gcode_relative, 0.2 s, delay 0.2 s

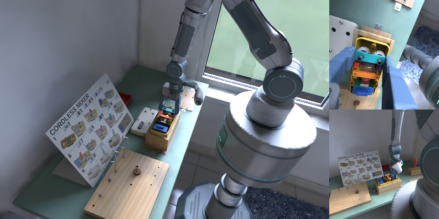R 393 -97 903, -11 1 -99, -98 13 11, 67. Base. Camera 351 767 1661, 8 -75 -66, -97 -20 10

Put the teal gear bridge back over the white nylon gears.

G91 G1 X0.0 Y0.0 Z0.0 A0.0 B0.0 C0.0 S63.0
